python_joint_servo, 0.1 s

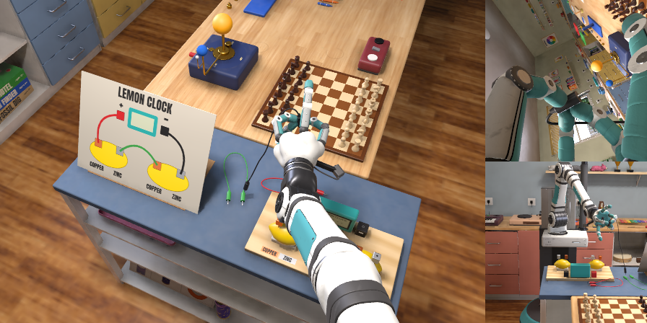R joints -30 5 124 19 -36 -116, 648 291 334, 94 33 -9, -34 92 -20, 9, tips 0 -12 131, 89 -28 145, 7 10 132, -7 10 132, -89 -29 145. Torso joints 549. Base. Camera 11 136 1008, 55 26 -79, 42 -91 0
arm.servo_j([-0.531, 0.089, 2.168, 0.337, -0.621, -2.031])
arm.gripper.move(0.009)
arm.move_thumb(0.000, -0.012, 0.131)
arm.move_index(0.089, -0.028, 0.145)
arm.move_middle(0.007, 0.010, 0.132)
arm.move_ring(-0.007, 0.010, 0.132)
arm.move_little(-0.089, -0.029, 0.145)
torso.move(0.549)
base.move(0.000, 0.000, 0.000)

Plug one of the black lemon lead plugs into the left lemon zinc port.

arm.servo_j([-0.581, 0.155, 2.144, 0.349, -0.718, -1.970])
arm.gripper.move(0.000)
arm.move_thumb(0.000, -0.001, 0.121)
arm.move_index(0.089, -0.029, 0.145)
arm.move_middle(0.002, -0.002, 0.122)
arm.move_ring(-0.002, -0.002, 0.122)
